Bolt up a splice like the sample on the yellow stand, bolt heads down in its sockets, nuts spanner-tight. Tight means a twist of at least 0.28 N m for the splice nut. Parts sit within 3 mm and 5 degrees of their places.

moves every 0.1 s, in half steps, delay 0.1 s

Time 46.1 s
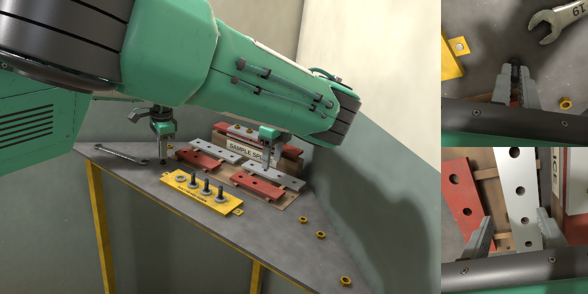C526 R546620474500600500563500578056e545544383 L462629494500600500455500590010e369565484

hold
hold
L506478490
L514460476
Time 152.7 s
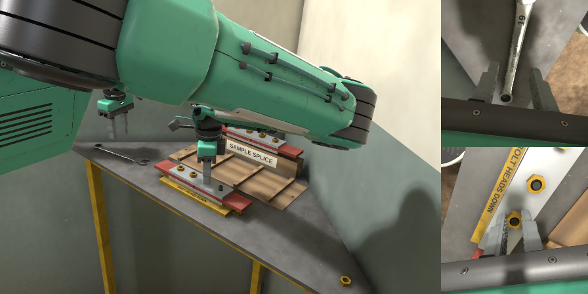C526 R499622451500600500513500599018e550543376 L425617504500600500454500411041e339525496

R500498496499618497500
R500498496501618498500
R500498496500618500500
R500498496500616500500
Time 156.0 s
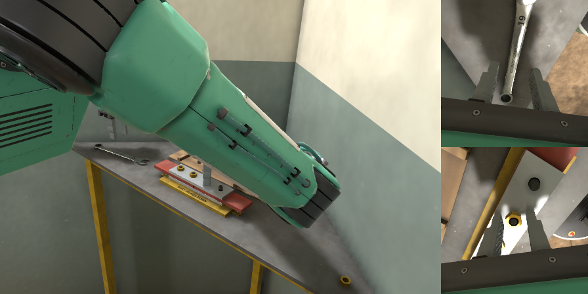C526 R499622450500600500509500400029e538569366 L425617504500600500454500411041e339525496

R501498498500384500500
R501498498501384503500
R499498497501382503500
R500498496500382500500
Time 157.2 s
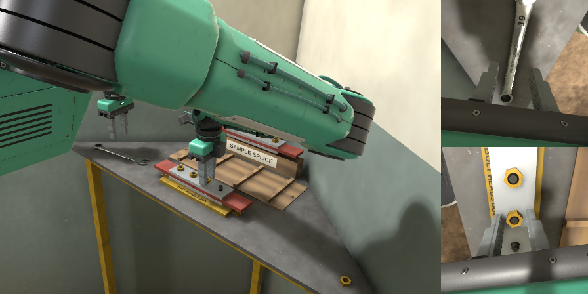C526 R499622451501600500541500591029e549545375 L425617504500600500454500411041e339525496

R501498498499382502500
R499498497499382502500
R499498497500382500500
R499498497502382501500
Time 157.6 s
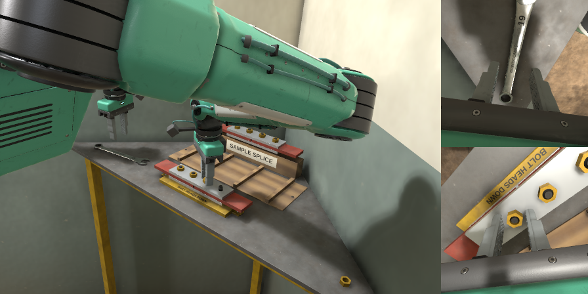C526 R499622451500600500467500594029e550539379 L425617504500600500454500411041e339525496

R502498497502410501486
R502498497500456500500
hold
hold
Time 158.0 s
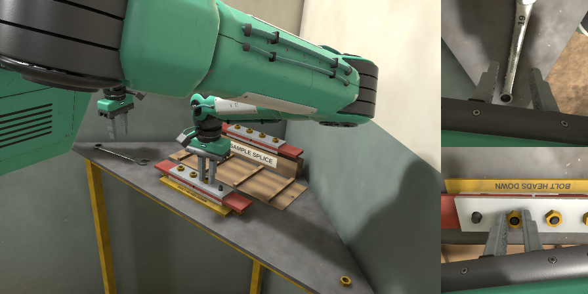C526 R499622451500600500412500547018e551535380 L425617504500600500454500411041e339525496

R499498497500526500500
R499498497500572500496
R500498496500606500500
R500498496500616500500
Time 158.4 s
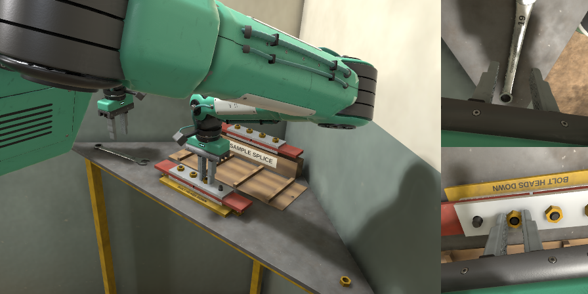C526 R499622451501600500425501567018e550536380 L425617504500600500454500411041e339525496

R500498496500618500500
R500498496500618500500
R500498496500618500500
R500498496500616500500
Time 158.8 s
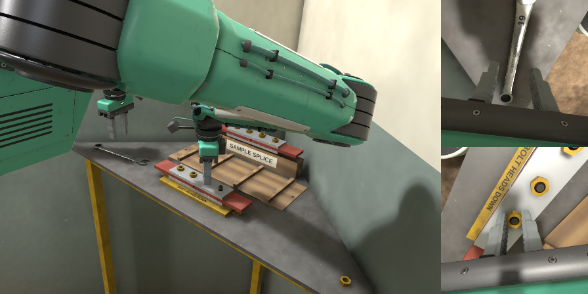C526 R499622451500600500503500600018e550542377 L425617504500600500454500411041e339525496

R500498496500618500500
R500498496498618499500
R500498496498616499500
R500498496498618499500
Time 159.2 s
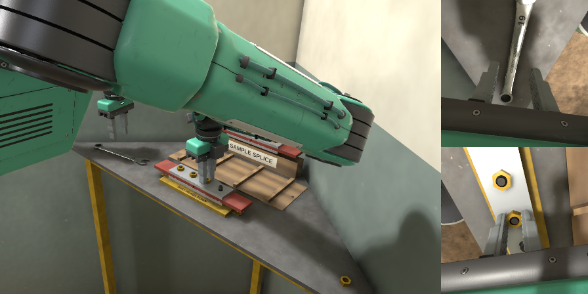C526 R499622451500600500578500562018e548549374 L425617504500600500454500411041e339525496

R500498496501618498500
R500498496501618498500e480542486
R500498496500618500500
R500498496500616500500
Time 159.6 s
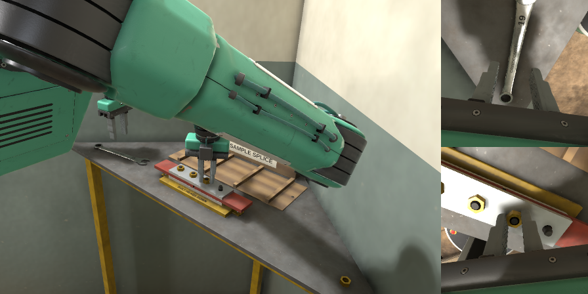C526 R499622451500600501598500480018e545557370 L425617504500600500454500411041e339525496

R500498496498616499500
R500498496498618499500
R500498496500618500500
R500498496500616500500
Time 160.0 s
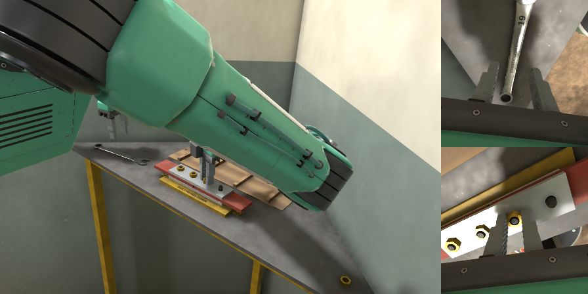C526 R499622451500600500547500412018e540565367 L425617504500600500454500411041e339525496

R500498496500616500500
R500498496498618499500
R500498496498618499500
R500498496500618500500
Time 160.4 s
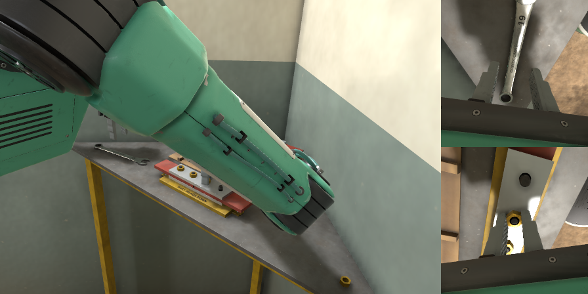C526 R499622451500600500463500407018e533574364 L425617504500600500454500411041e339525496

R500498496500592500500
R502498497500544500500
hold
R502498497500500500500
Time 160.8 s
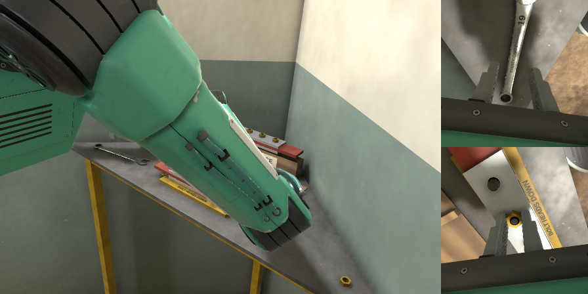C526 R499622451500600500416500446018e527580362 L425617504500600500454500411041e339525496

hold
R501498498500500500500
hold
hold
hold
R501498498500500500500
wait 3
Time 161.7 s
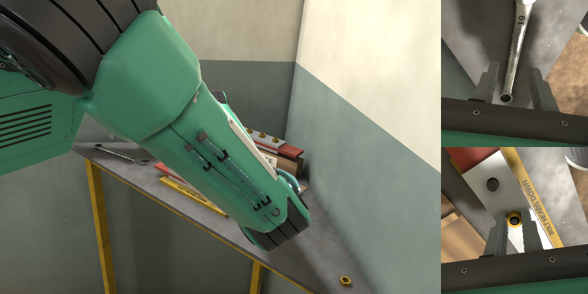C526 R499622451500600499414500448018e526580363 L425617504500600500454500411041e340525496

R499498497500500500511
hold
hold
hold
R499498497502488501500
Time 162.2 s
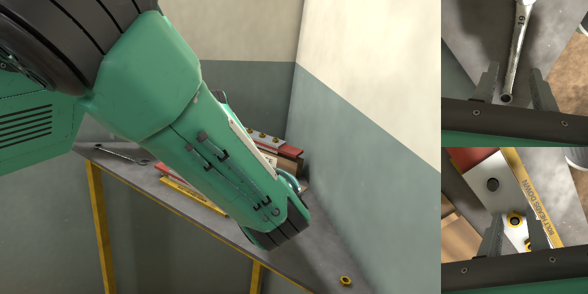C526 R499622451500600499414500448029e526580363 L425617504500600500454500411041e339525496

R500498496502444501500
R502498497501402498500
R501498498500386500500
R501498498500384500500
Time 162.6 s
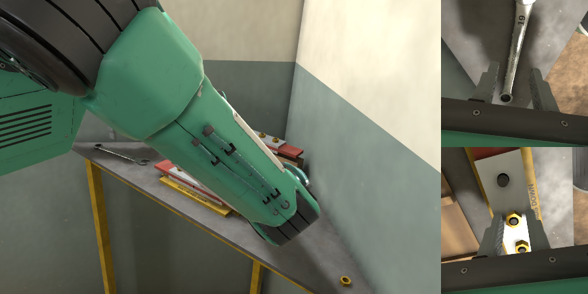C526 R499622451500600500440500420029e531576363 L425617504500600500454500411041e339525496

R499498497502382501500
R499498497501382503500
R499498497499384502500
R501498498500384500500
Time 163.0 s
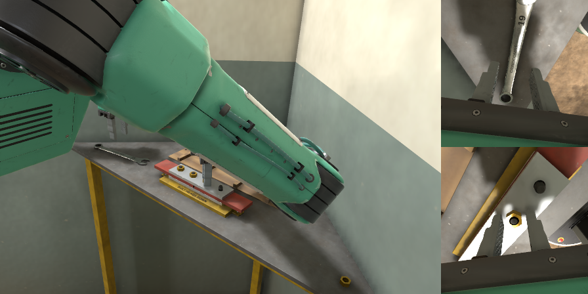C526 R499622451500600500523500403029e539567366 L425617504500600500454500411041e339525496

R502498497502382501500
R500498496501382503500
R499498497500384500500
R499498497500384500500
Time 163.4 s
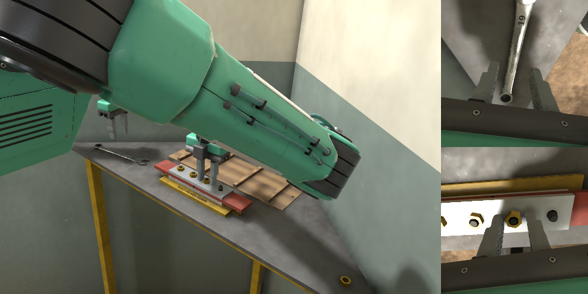C526 R499622451500600500589500455029e544559369 L425617504500600500454500411041e339525496

R499498497499382502500
R501498498501382503500
R501496498502382501500
R499498497502384501500
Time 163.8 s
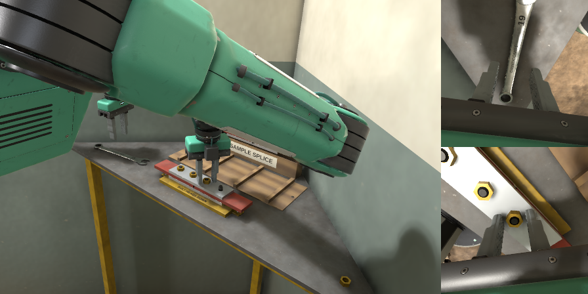C526 R499622451500600500592500540029e547551373 L425617504500600500454500411041e339525496

R499498497500382500500
R501498498500382500500
R499498497499384502500
R499498497499382502500
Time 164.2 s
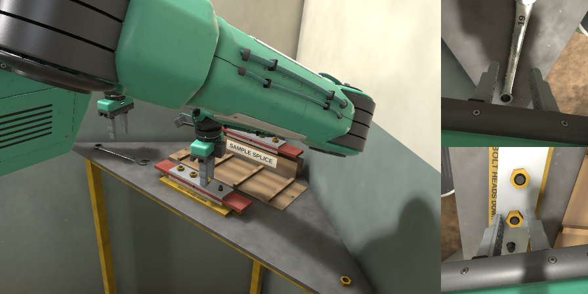C526 R499622451501600500529500596029e549544376 L425617504500600500454500411041e339525496

R499498497500382500500
R502498497500382500500
R499498497499384502500
R501498498499394502486
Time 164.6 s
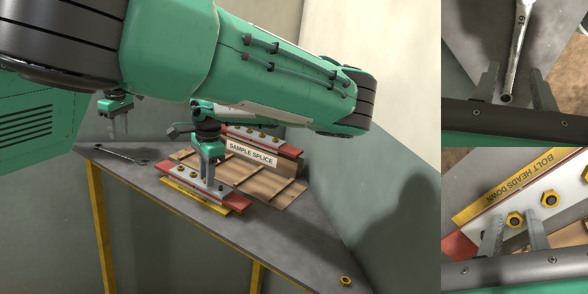C526 R499622451501600500445500583029e550538379 L425617504500600500454500411041e339525496

R499498497500436500500
R502498497502478501500
hold
R499498497500512500495
